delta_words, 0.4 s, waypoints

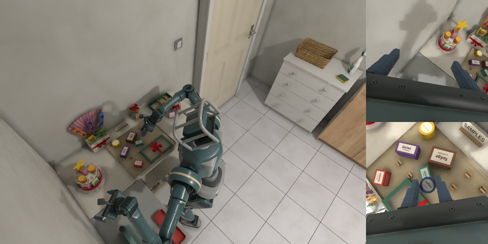R -268 1346 921, -57 81 -15, -25 0 97, 33. L -346 1059 311, -71 67 22, 30 0 95, 110. Base. Camera 1494, 2 80 60, 100 -2 0

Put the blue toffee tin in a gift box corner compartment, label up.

R right 24 up 13 away 152 ccw 6 close 1 L right 0 B500500500
